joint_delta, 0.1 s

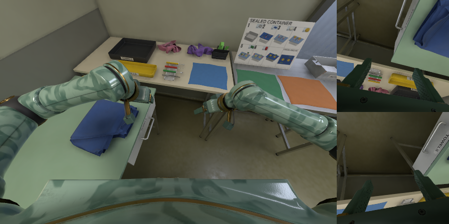R joints 47 54 -56 127 79 -87 74, 427 -172 963, 35 31 -89, -29 93 21, 80. L joints 68 35 -68 132 93 -130 121, 426 112 1048, 49 -6 -87, 14 99 1, 80. Torso joints 378. Base. Head 0 56. Camera 124 0 1403, 56 0 -83, 0 -100 0

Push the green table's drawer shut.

R509511503506509491495500 L501498499500497499504500 B500500500
